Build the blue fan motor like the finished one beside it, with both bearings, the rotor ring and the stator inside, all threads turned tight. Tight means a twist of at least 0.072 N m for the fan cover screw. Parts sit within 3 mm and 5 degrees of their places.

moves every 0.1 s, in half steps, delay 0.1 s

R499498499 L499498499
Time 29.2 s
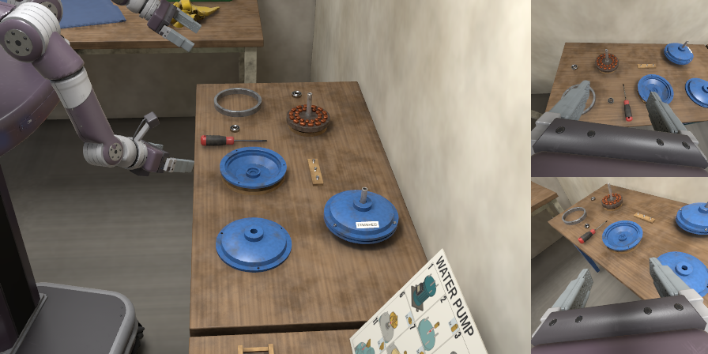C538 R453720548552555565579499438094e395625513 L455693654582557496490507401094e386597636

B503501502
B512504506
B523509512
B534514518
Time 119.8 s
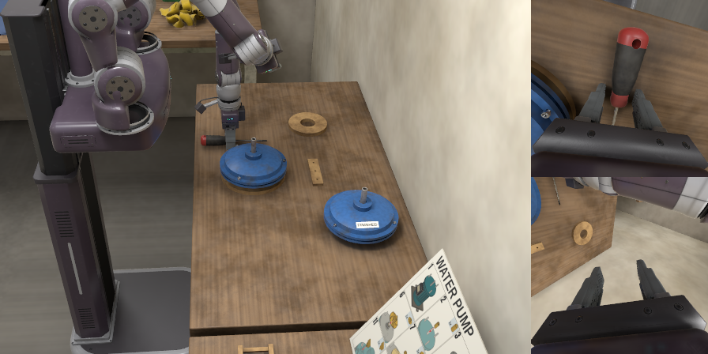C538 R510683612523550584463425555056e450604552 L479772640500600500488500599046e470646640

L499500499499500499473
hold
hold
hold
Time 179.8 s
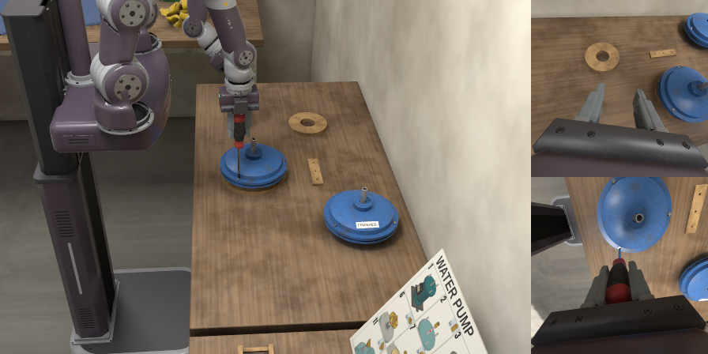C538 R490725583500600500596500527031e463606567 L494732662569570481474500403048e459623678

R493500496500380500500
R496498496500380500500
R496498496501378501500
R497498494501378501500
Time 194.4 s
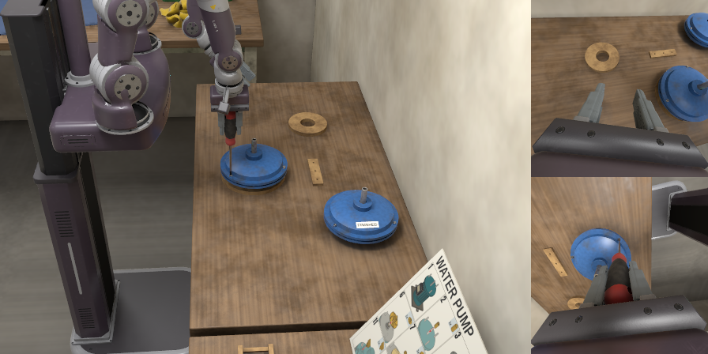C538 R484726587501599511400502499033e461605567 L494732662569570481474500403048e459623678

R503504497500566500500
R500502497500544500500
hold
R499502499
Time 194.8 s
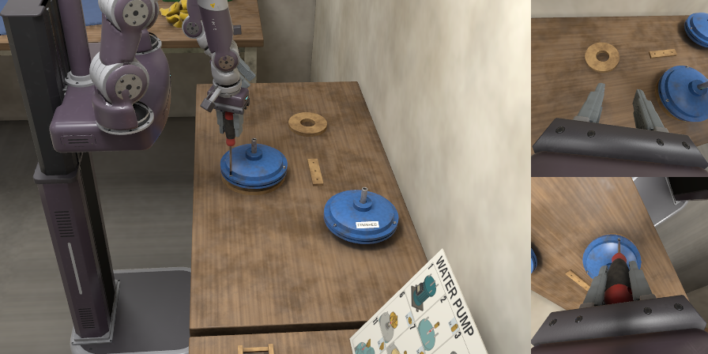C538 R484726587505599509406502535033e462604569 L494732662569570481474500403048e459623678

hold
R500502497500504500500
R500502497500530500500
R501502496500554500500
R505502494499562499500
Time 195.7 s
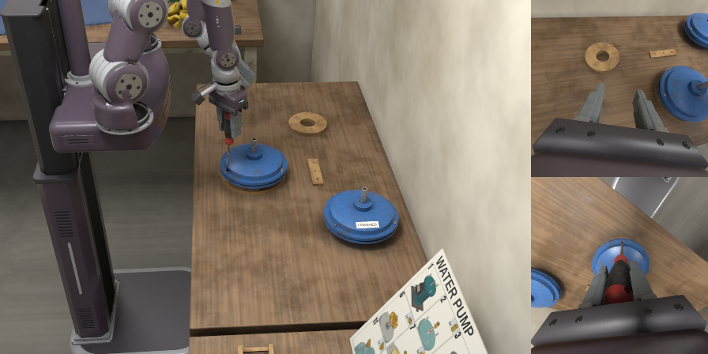C538 R484726587504600506430498571035e465602572 L494732662569570481474500403048e459623678

hold
hold
R507502493500490489500
R507504493500474489500
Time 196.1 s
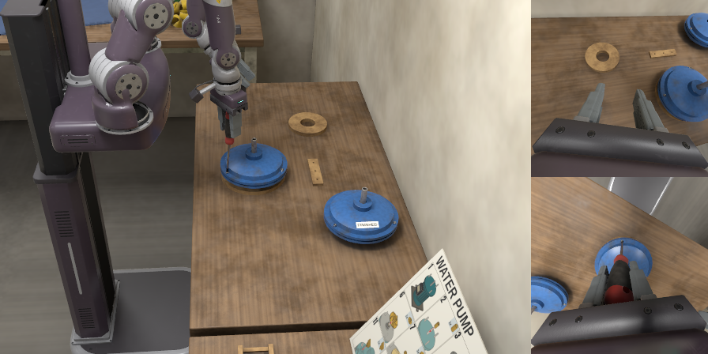C538 R484726587504600506435498576034e466602573 L494732662569570481474500403048e459623678

R504506493501466490500
R497510492500464494500
R497502494501474499500
hold
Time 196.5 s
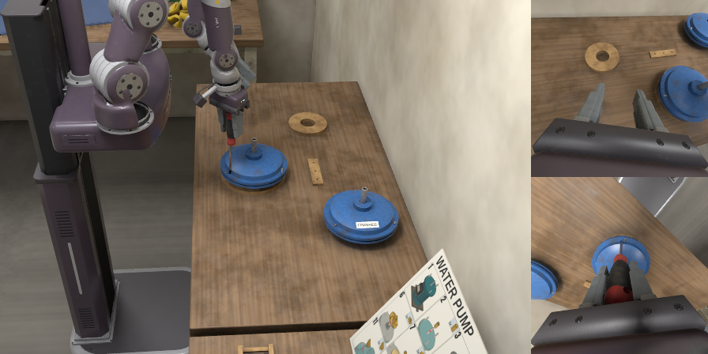C538 R485726587507599507420502560034e464602572 L494732662569570481474500403048e459623678

hold
hold
R497502497500488500500
R497500497500478500500
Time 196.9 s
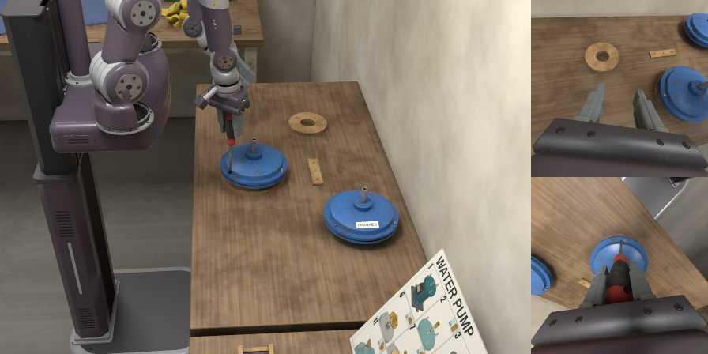C538 R485726587507599508417501556034e463603571 L494732662569570481474500403048e459623678

R497494497500484500500
R497488497
hold
hold
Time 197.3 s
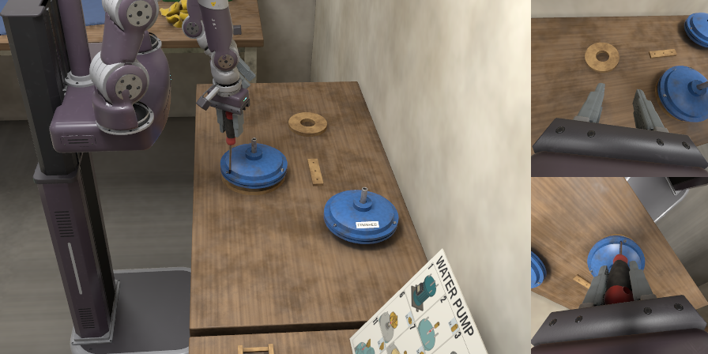C538 R485725586506599509412501547034e462602569 L494732662569570481474500403048e459623678

hold
hold
R499496501497476500500
R497494506496450499500
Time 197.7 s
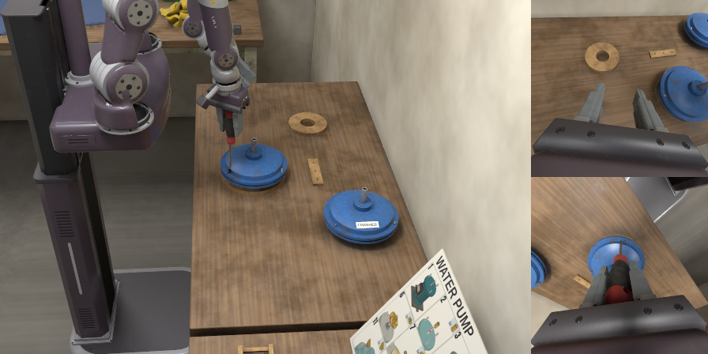C538 R485725586506599509411501546034e462602569 L494732662569570481474500403048e459623678

R497492509494426497500
R496490510494410497500
R496490510496400499500
R496490510496398499500
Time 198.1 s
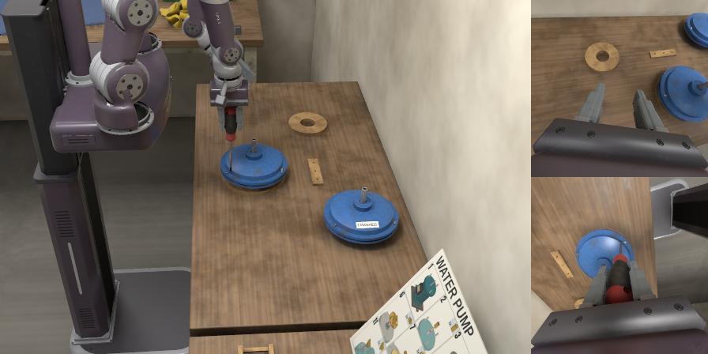C538 R484724589503600507401504490034e461602570 L494732662569570481474500403048e459623678

R496490510497398500500
R496490510497396500500
R496490510499396501500
R497490511499398501500
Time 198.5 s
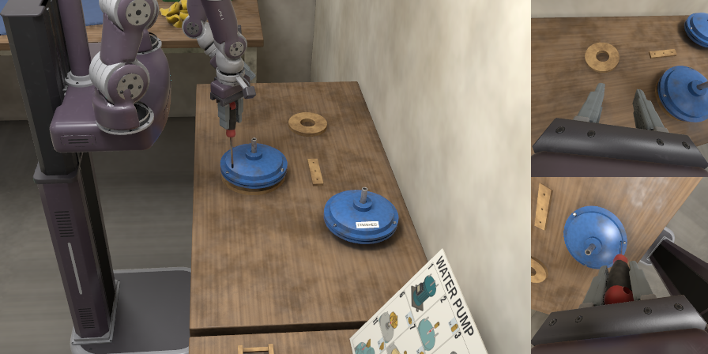C538 R484722591499600504435503424034e460602571 L494732662569570481474500403048e459623678

R496490510501398501500
R496490510503406503500
R497492509503422503500
R496494504501444501500
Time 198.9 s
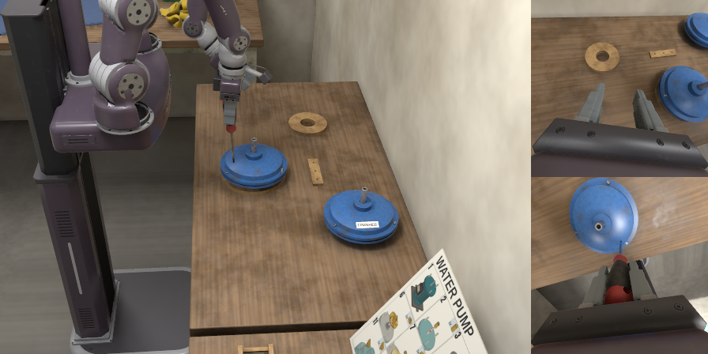C538 R483720594495600502501502400034e459602572 L494732662569570481474500403048e459623678

R497496500501470501500
hold
hold
R499498499
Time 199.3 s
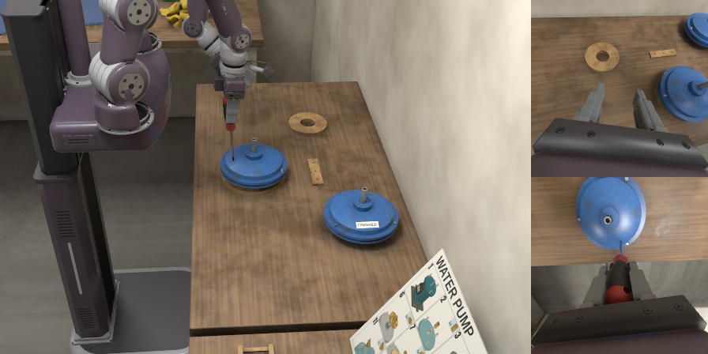C538 R483720594493600501520503402034e459602572 L494732662569570481474500403048e459623678

R497500497
R490506488
R481514476
R478518474
R481520476
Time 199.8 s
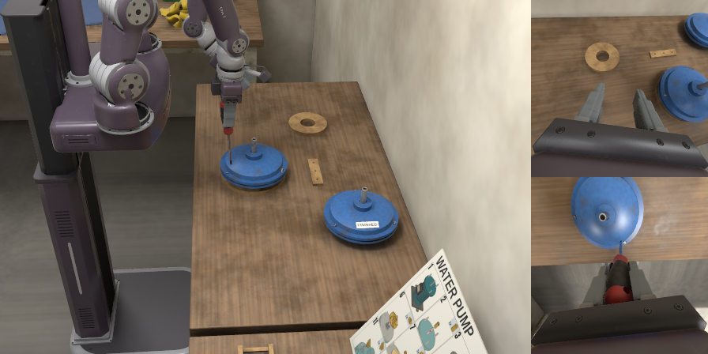C538 R481722591494600502520503402034e459603572 L494732662569570481474500403048e459623678

R487518485
R493516493
R497510497
hold
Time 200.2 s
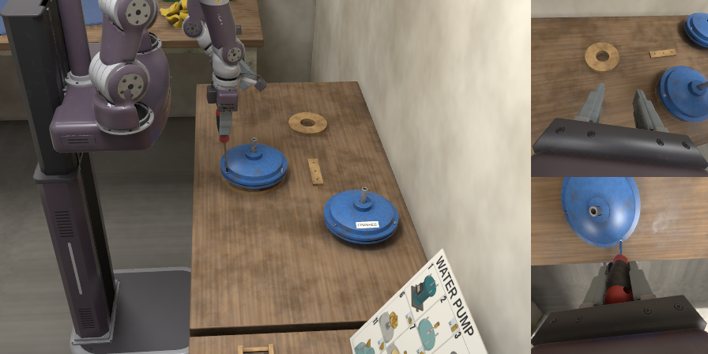C538 R479726589494600501520503402034e461604572 L494732662569570481474500403048e459623678

hold
R499502499
R499504499
R499506499
hold
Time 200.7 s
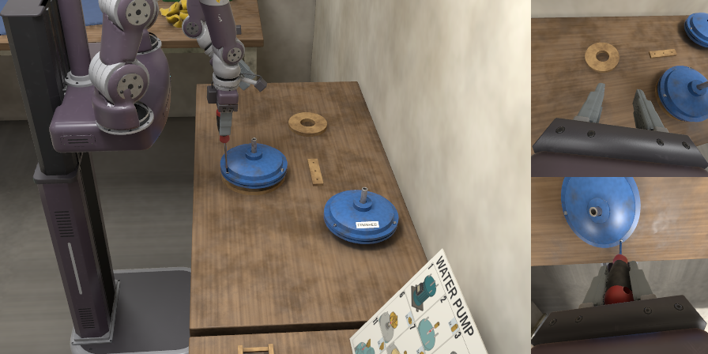C538 R479726589494600501520502402034e461605572 L494732662569570481474500403048e459623678

hold
R499498499501502499500
R499494499501506499500
R499492499
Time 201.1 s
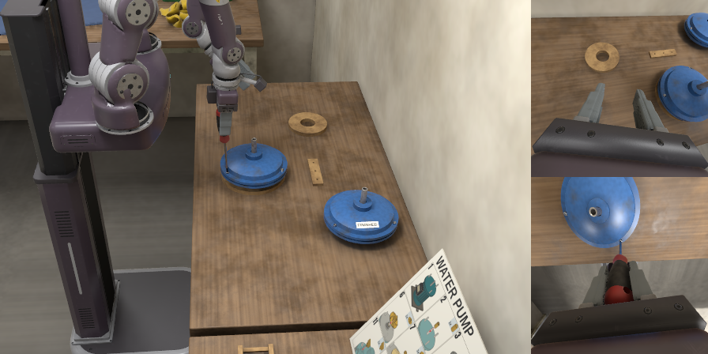C538 R479726589494600501519502402034e461604572 L494732662569570481474500403048e459623678

R499494499
R499496499
hold
hold
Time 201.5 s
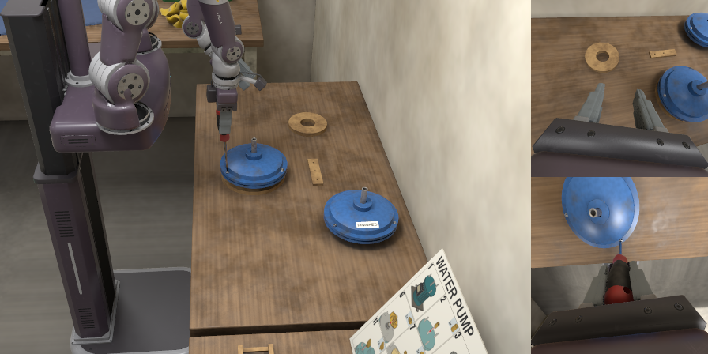C538 R479725589494600502517503401034e460604572 L494732662569570481474500403048e459623678

R499498501500548500500
R500500506500596500500
R503500506500618500500
R504498504500618500500
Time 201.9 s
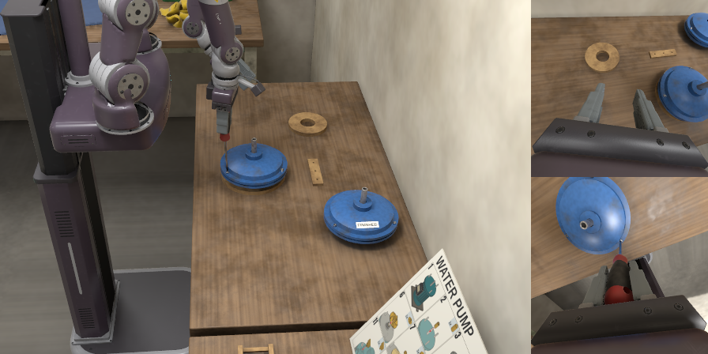C538 R480725590496600504473503404034e460604572 L494732662569570481474500403048e459623678

R506498503500618500500
R506498503499618499500
R506498500499618499500
R507498498500618500500
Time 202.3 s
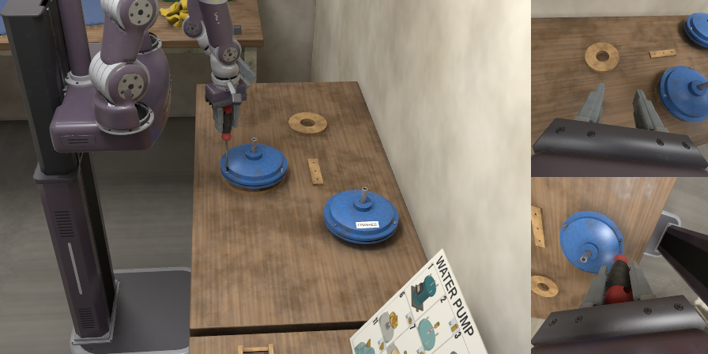C538 R481725591501600506409503459034e461603572 L494732662569570481474500403048e459623678

R508498497500620500500
R505498494500620500500
R504498493500618500500
R504498490500620500500
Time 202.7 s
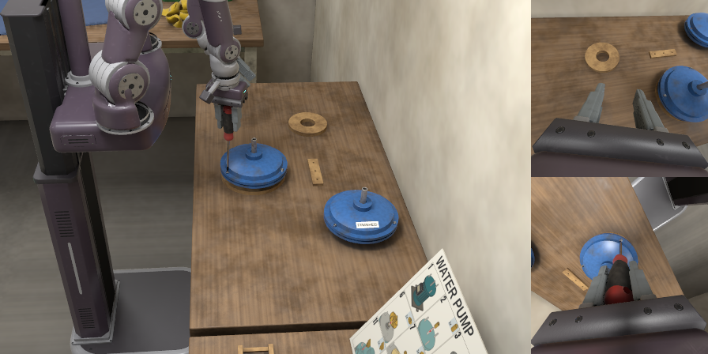C538 R483725591504600504406503533034e461602574 L494732662569570481474500403048e459623678

R504498490499620499500
R500498489499620499500
R497498489500618500500
R497498489500618500500
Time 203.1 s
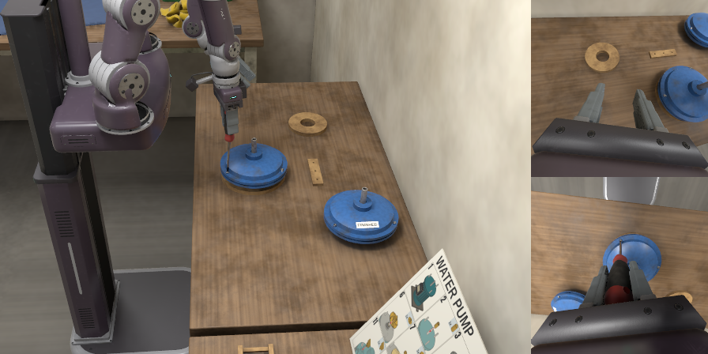C538 R484725589506600499465503594034e460603574 L494732662569570481474500403048e459623678

R495498490499618499500
R493498490499618499500
R490500493501620499500
R490498496501620499500
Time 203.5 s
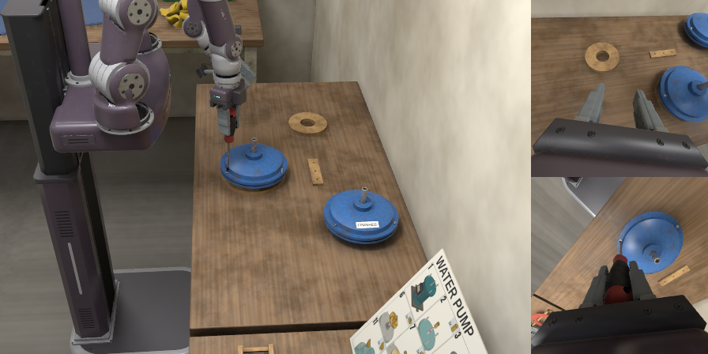C538 R483725587503600494559503581033e460604574 L494732662569570481474500403048e459623678

R490498496500618500500
R490500496500608500500
R491504497499570499500
R497506500500520500500
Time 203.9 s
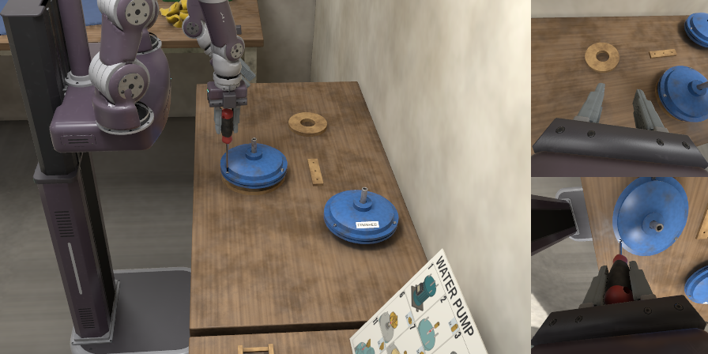C538 R481725587498600494599503513033e460604573 L494732662569570481474500403048e459623678

R501506499500456500500
R507504498501406499500
R507504498501384499500
R509504503501378501500
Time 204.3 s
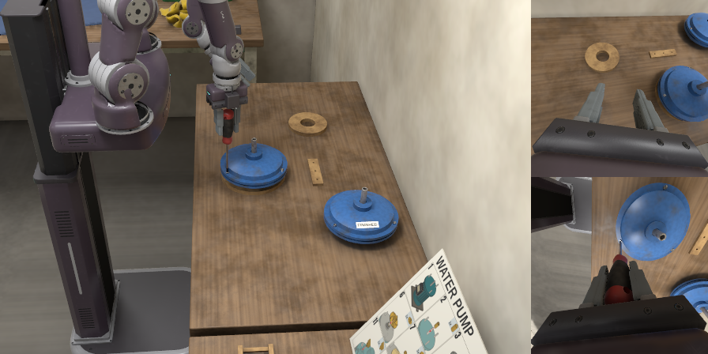C538 R482726587500600494587503550033e460605573 L494732662569570481474500403048e459623678

R507504504501378501500e509498508 Le499500499
R507502504500382500500
R503502506501382499500
R502502507501378499500
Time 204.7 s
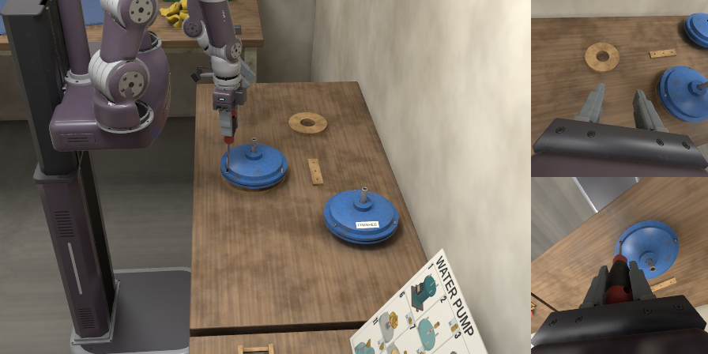C538 R484726588504600496517503598033e461604575 L494732662569570481474500403048e459623678

R500502506501380501500
R499502507501380501500
R497502506500380500500
R495502506501378499500
